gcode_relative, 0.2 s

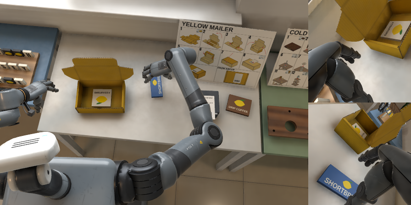R 586 -256 94, 12 2 -99, -10 100 1, 96, tips 17 -11 123, 29 104 124, 6 105 125, -18 104 121. L 452 231 126, -2 0 -100, -89 46 1, 96, tips 17 13 122, 29 -106 123, 6 -107 125, -18 -107 121. Base. Camera -21 -242 1298, 37 0 -93, 2 -100 1

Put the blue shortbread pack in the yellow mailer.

T1 G91 G1 X12.8 Y-2.0 Z-2.8 A-0.2 B-0.2 C0.5 S96.0
